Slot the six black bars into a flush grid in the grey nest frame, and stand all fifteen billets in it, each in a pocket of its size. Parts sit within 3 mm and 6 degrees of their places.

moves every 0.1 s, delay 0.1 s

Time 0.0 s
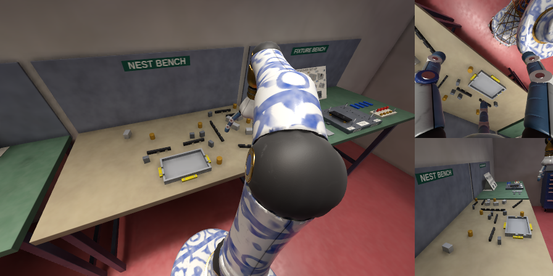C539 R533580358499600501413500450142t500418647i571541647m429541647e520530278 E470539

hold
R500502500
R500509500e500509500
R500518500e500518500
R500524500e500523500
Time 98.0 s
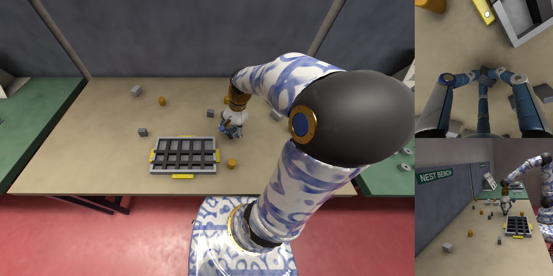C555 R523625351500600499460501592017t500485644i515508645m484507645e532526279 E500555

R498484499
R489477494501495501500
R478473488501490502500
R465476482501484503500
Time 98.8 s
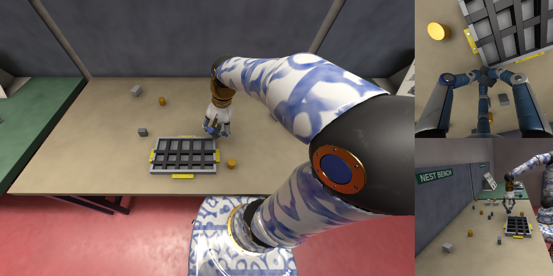C555 R500612339493600500430495571017t500485644i515507645m484508645e533525267 E500555

R447498473498474506500
R448499473498474506500
R448501474497474506500i487496494
R448503474497474505500m513496494
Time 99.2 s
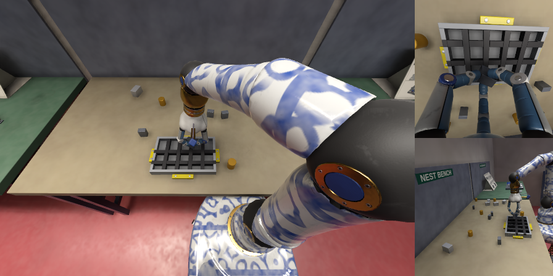C555 R477611327487599494409491540017t500485644i516507645m484508645e531525269 E500555

R449505475497476505500
R456506478497479505500
R467507483497484504500
R477508489498490502500
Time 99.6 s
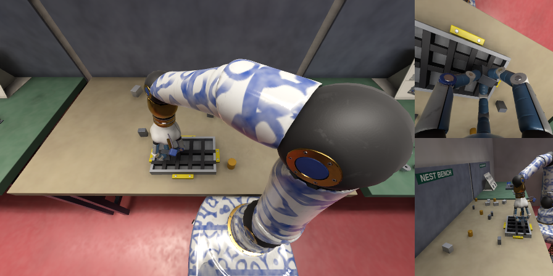C555 R458613317485598486401486509017t500485644i515508645m484508645e524526276 E500555

R484508493499494502500
R491506496
R497504498m513497494
Ri487496494
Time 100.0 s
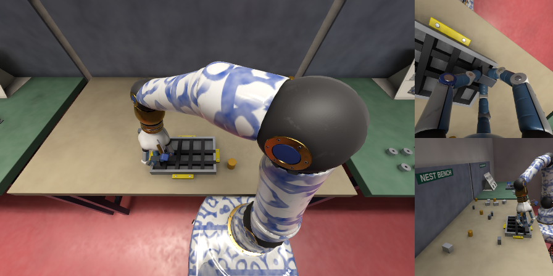C555 R452616314485597483401485502017t500485644i515508645m484508645e522527278 E500555

Rt500504498
R500499500
hold
Ri487497494
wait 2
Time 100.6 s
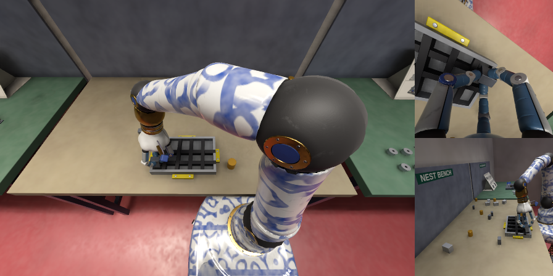C555 R452617314484597483401485502017t500485644i515508645m484508645e522527278 E500555

R502500498500501501500
R503500496
R502500497499501501500
R501501499i486497494m514497494
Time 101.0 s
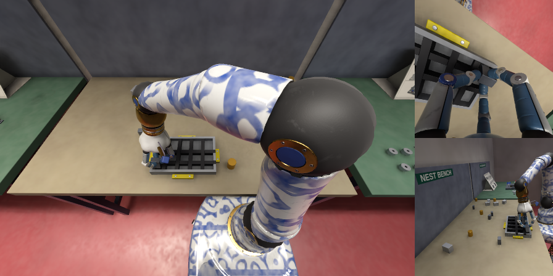C555 R452617313483597483401483503017t500485644i515508645m484508645e523527277 E500555

R500502500
R500502500
R502501501t500504499
R503501503m514496493
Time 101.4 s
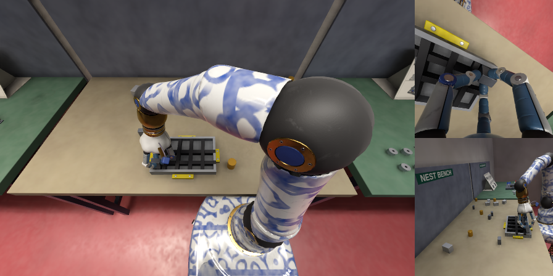C555 R453618313483597482401483503017t500486644i515508645m484508646e523527277 E500555

hold
R501501501501500499500
R499501498505500497500
R497502496508500494500t500503498
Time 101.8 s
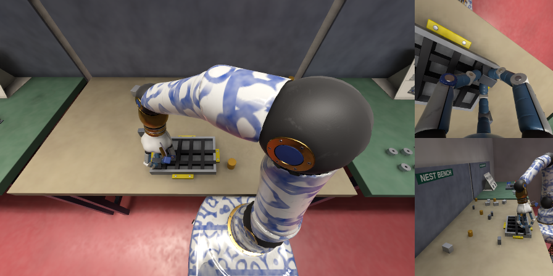C555 R453619313485598485401485503017t500486645i515508645m484508646e522527277 E500555

R496503495510500492500
R496502496510500492500
R496501496509500494500
R497500497506500496500m514497493
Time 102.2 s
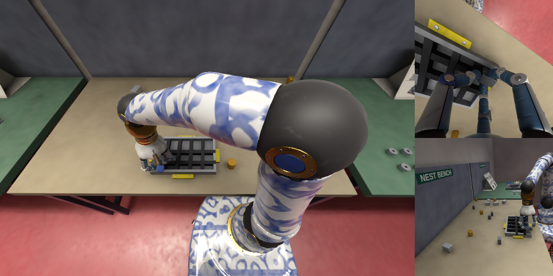C555 R452620312496600499400496502017t500485644i515508645m484508645e520527276 E500555

R499500498
R500500499
Rt500503499
hold
Ri485496493
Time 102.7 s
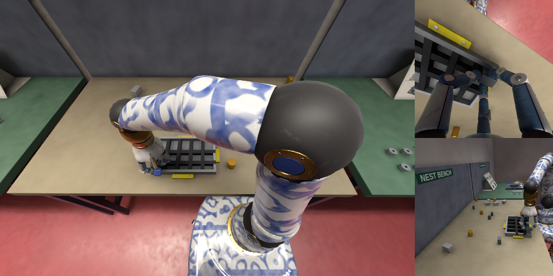C555 R451620312497600501400497502017t500485644i515508645m484508645e520527276 E500555

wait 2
R500501500
R500504500m515497493
R500506500
R500506500t500502499i489497495m511497495
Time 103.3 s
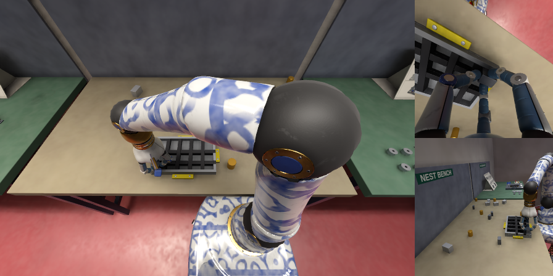C555 R451622312497600501400497502017t500485644i515508645m484508645e519527276 E500555

R500504500t500501500i496499499m504499499
R500502500t500499500i500501500m499500500
Ri500501500
R500500500500500499500
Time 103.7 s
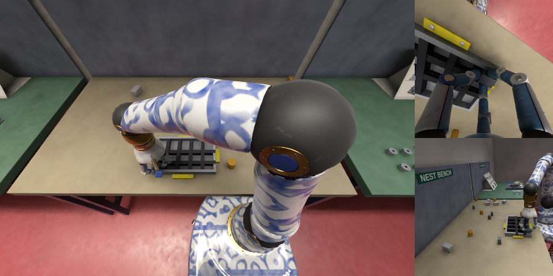C555 R451623312497600501400497502020t500484645i516508646m483508646e519527277 E500555

R500497500
R500494500t500498500i502502500m499502500
R500491500t500496500i503502500m498503500
R500492500m498503500
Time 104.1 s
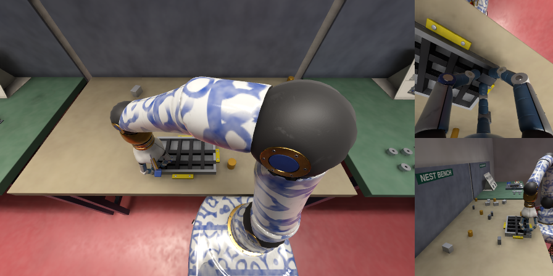C555 R451621312498600501400498502023t500482645i518510646m482510646e519527276 E500555

R500495501t500497500
Rt500497501i501501500
Rt500497502i501501501m499501501
Rt500497502i501501501
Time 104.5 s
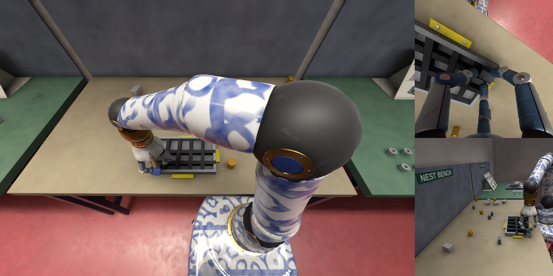C555 R451620312498600501400498502030t500478646i520511646m480512646e520527276 E500555

R501499500t500496501i503502501m497501501
R504494503
R508489507m498501500
R517487517t500499500
R526487527t500499500
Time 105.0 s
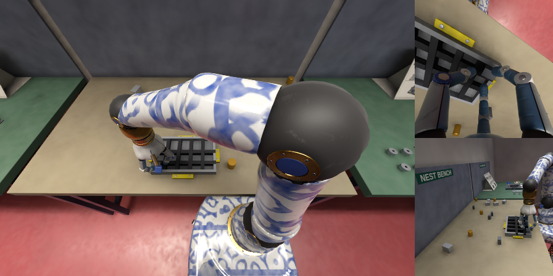C555 R454617314498600501400498501035t500474647i522513647m478513647e522526275 E500555

R534489534
R539491539
R541493542500499499500
R542495542
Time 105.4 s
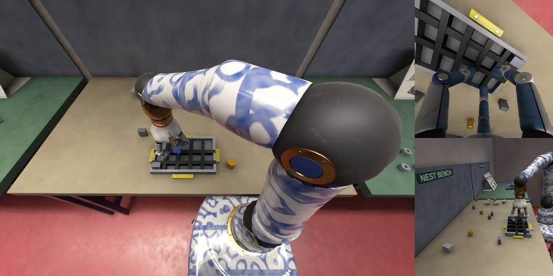C555 R469612329497600501400497501036t500474647i523513647m477513647e526526275 E500555

R541497541500500499500
R542498541
R541499542500500499500
R542501542
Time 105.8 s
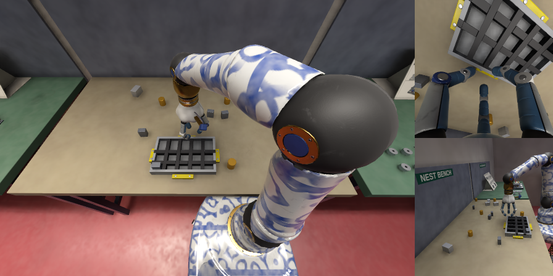C555 R486611347498600500400498501036t500474647i523513647m477513647e527527280 E500555

R541502542e496505521
R541503542501500499500
R540504541
R540506539500500499500
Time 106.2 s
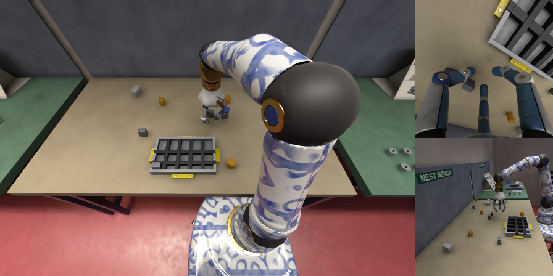C555 R504612365499600500400499500036t500474647i523513647m477513647e526529291 E500555

R533507533
R525508526
R517508518
R512508512
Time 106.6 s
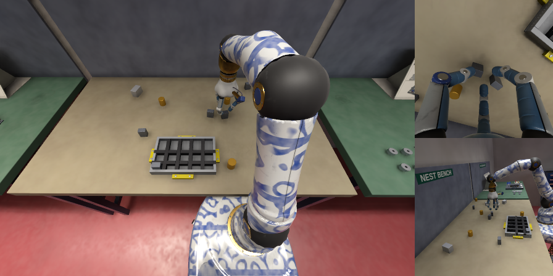C555 R517615378499600499400499500036t500474647i523513647m477513647e527533300 E500555

R506506506
R502504503
R500502501
hold
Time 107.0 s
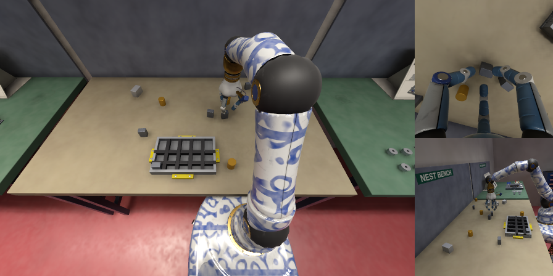C555 R519618380499600500400499500036t500474647i523513647m477513647e527534302 E500555

hold
R499502500500493500500
R499504501500486499500
R500508501501487499500
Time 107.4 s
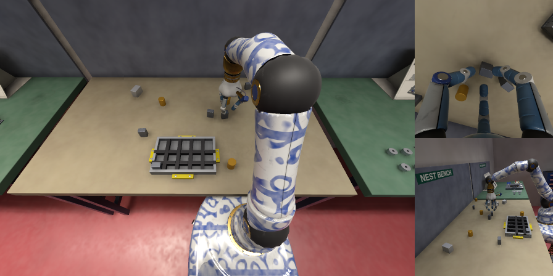C555 R519618381500600500400500494036t500474647i523513647m477513647e527534303 E500555

R500510501501491500500
R500511500500495500500
R500512500t500503500i497499500m503498500
R500509500t500509500i492496500m508496500
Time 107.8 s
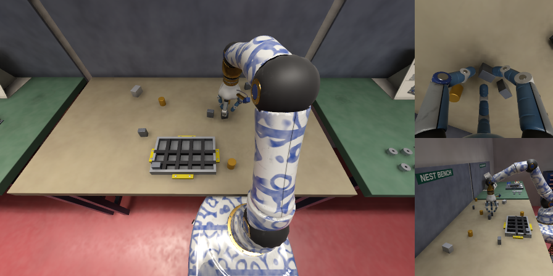C555 R519623381500600500402500482036t500474647i523513647m477513647e527535304 E500555

R500506500t500508500i494497500m506497500
Rt500504499i494496498m506497498
Rt500502500i498499500m501499500
R500500500t500501500i499499500m502499500
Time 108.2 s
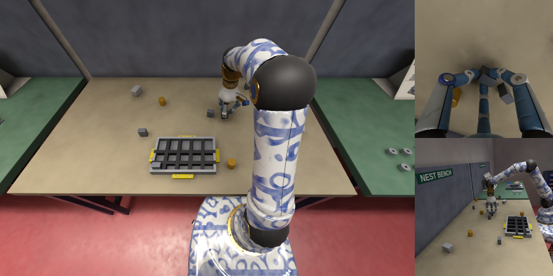C555 R519625381500600500402500482022t500481646i517509646m483510647e527535304 E500555

Rt500505498i494497497m506496497
Rt500508496i488494494m512493494
Rt500510495i485492492m514492492
Ri486493493
Rm513495494
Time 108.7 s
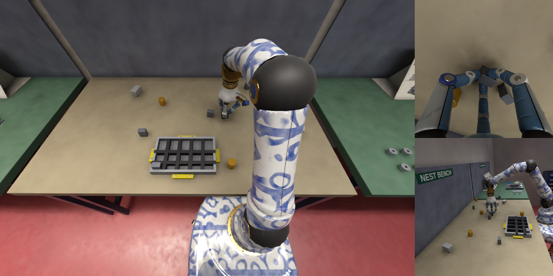C555 R519625381500600500402500482017t500485645i515508646m484507646e527535304 E500555

R500498500t500507497
R500492500m514495494
R499485499
R495475494
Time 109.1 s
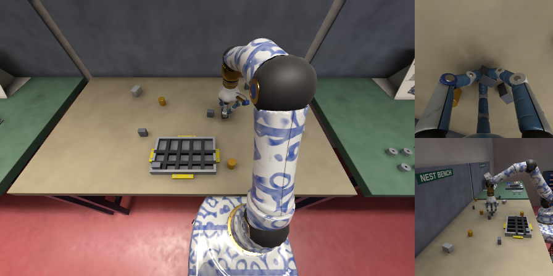C555 R519623381500600500402501482016t500486645i515507646m484507646e527535303 E500555

R489469487499501501500
R479473474498503502500
R470481463496503502500
R465488456496503502500i486496493m514495493
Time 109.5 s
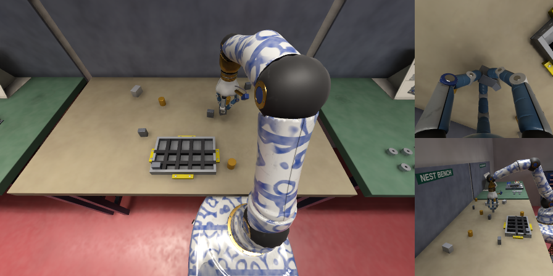C555 R513613373499600499401498484016t500486645i516507646m485507646e527531294 E500555

R464492455496504503500
R464495455495504503500
R464497455495504503500
R464498455495504503500
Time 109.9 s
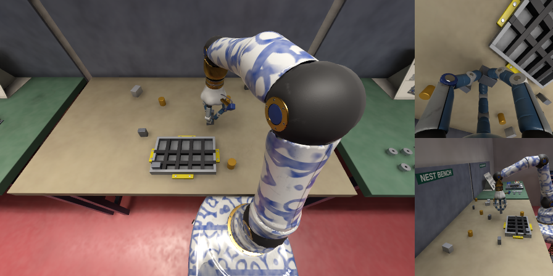C555 R497610354495600493401494490016t500486645i515507646m485507646e528527282 E500555

R464499454495503503500
R463501455495503503500t500505498i485496493m515496493
R464502455496504503500
R464504455496504504500
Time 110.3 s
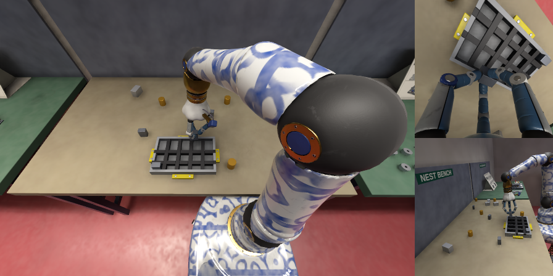C555 R482610335491599488401490495016t500486645i515507646m485508646e529526274 E500555

R465506457496503504500
R471507464496503503500
R478507473497502502500
R485508481498501502500
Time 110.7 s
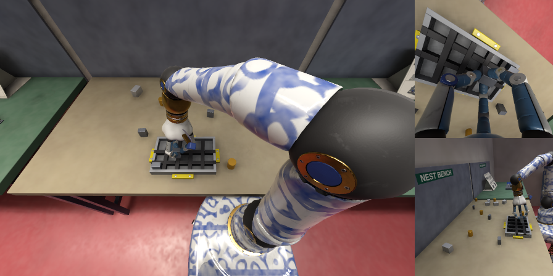C555 R468612318486598484401486501016t500486645i515507646m485508646e529525271 E500555

R489509487
R494507493499501501500
R498504497
hold
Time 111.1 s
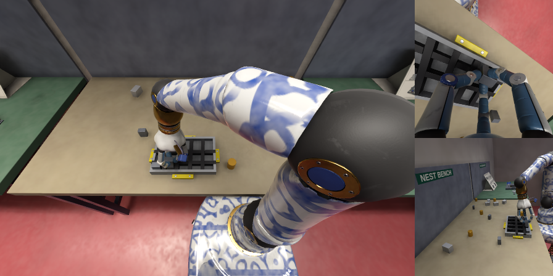C555 R464616313485597482401485502016t500486645i515507646m485508646e528525271 E500555

hold
Ri484497493m516496492
Rt500504498
hold
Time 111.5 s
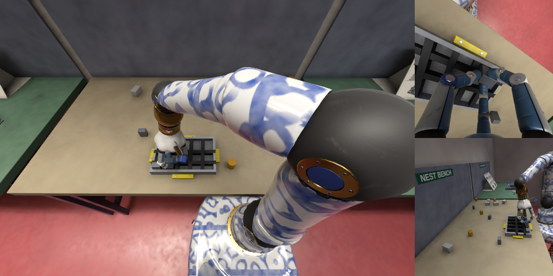C555 R464616313485597482401485502016t500486645i515508646m485508646e528525271 E500555

Rm515497493
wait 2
R501502500500500502500
R502504500500500503500
R502504500500500503500m516497492
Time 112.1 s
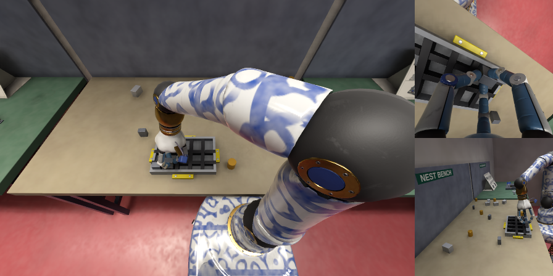C555 R464617313482597482402483502016t500486645i515508646m485508646e528525271 E500555

R501503501
R502501502
R503500503
R502500502t500503499
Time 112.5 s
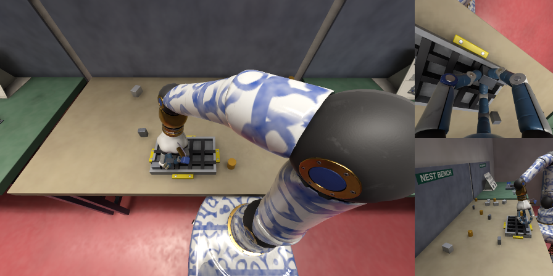C555 R465618314481597482402481502016t500487645i515508646m485508646e529525271 E500555

R501501501501500499500
R499502499504500497500
R497502497508500494500
R496502495510500492500
